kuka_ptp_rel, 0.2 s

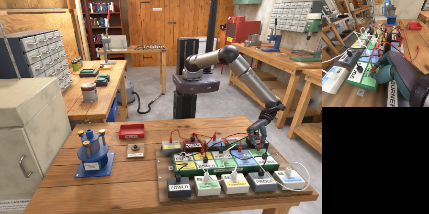R joints -12 70 34 77 -92 83 -166, 635 157 83, 65 -11 -75, -15 -99 2, 1, tips 16 35 124, 16 57 125, 7 45 63, -10 43 56, -22 41 51. Torso joints 775. Base. Camera 1284 -421 670, -88 14 -45, 16 99 -1

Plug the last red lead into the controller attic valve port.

PTP_REL {A1 1.80, A2 -2.09, A3 -0.93, A4 5.53, A5 -5.47, A6 -5.52, A7 -0.59}
GRIP(0.0)
